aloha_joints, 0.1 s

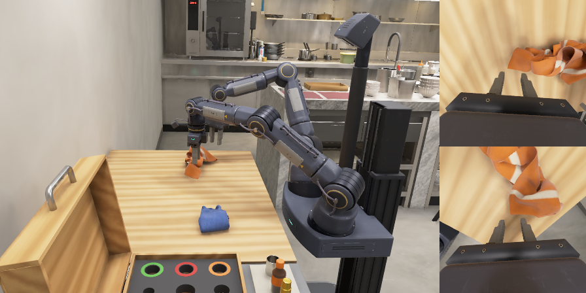R joints 40 17 38 93 -33 74 -39, 443 -350 952, 2 -2 -100, 71 -71 3, 34. L joints -39 69 4 34 -17 89 29, 534 -167 935, -1 -4 -100, -24 -97 4, 36. Torso joints 425. Base. Camera 556 1242 1485, -8 -94 -33, -100 7 3
[-0.682, 1.207, 0.070, 0.595, -0.296, 1.556, 0.507, 0.32, 0.700, 0.297, 0.665, 1.621, -0.581, 1.284, -0.680, 0.31, 0.425, 0.000, 0.000, 0.000]

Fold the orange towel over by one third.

[-0.677, 1.212, 0.066, 0.617, -0.294, 1.529, 0.525, 0.32, 0.704, 0.311, 0.654, 1.642, -0.593, 1.251, -0.666, 0.31, 0.425, 0.000, 0.000, 0.000]
